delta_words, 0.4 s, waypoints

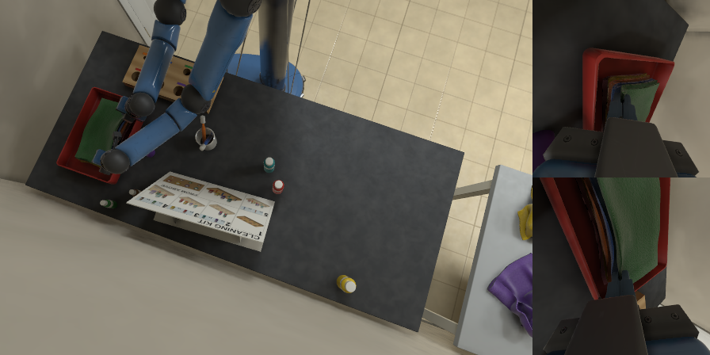R -528 1119 449, -58 79 20, -74 -61 26, 5. L -593 1119 262, -58 79 20, -75 -61 26, 5. Base. Camera 1188, 0 98 18, 100 0 0

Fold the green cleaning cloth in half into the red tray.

R right 2 down 1 near 1 open 10 L right 1 down 1 near 1 tipaway 0 open 10 B500500500
